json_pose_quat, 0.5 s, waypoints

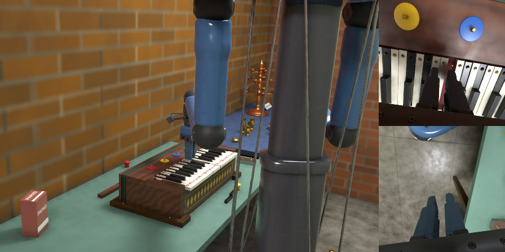R 405 -159 186, 0 0 -100, 24 97 0, 15. L 366 250 142, 1 3 -100, 86 -50 0, 14. Base. Camera -1137 321 677, 96 -4 -27, -3 -100 4
{"right": {"position": [0.405, -0.159, 0.186], "rotation": [0.000, -0.123, -0.992, 0.000], "gripper": 0.015}, "left": {"position": [0.366, 0.250, 0.142], "rotation": [0.008, -0.867, -0.498, -0.012], "gripper": 0.014}, "base": [0.000, 0.000, 0.000]}

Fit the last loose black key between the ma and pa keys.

{"left": {"position": [0.357, 0.228, 0.166], "rotation": [0.006, -0.809, -0.587, -0.017], "gripper": 0.026}}
